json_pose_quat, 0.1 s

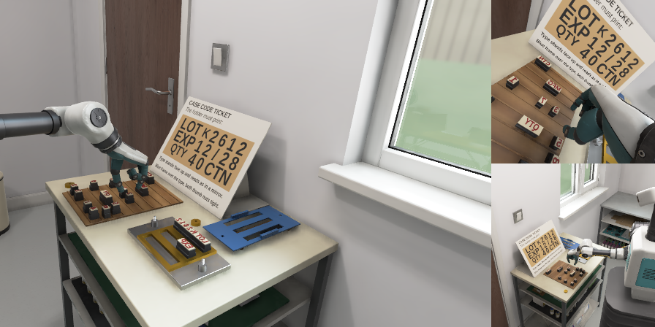R 418 -458 70, 0 0 -100, 95 -31 0, 20, tips 15 22 124, 16 72 126, 6 43 74, -10 40 66, -21 39 59. Base. Camera -184 -1095 458, 85 42 -33, 48 -87 11
{"arm": {"position": [0.418, -0.458, 0.070], "rotation": [0.000, 0.810, 0.587, 0.001], "gripper": 0.020, "thumb": [0.015, 0.022, 0.124], "index": [0.016, 0.072, 0.126], "middle": [0.006, 0.043, 0.074], "ring": [-0.010, 0.040, 0.066], "little": [-0.021, 0.039, 0.059]}, "base": [0.000, 0.000, 0.000]}

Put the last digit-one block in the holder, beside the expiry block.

{"arm": {"position": [0.444, -0.402, 0.068], "rotation": [0.000, 0.815, 0.580, 0.001], "index": [0.015, 0.072, 0.126], "ring": [-0.010, 0.040, 0.065]}}
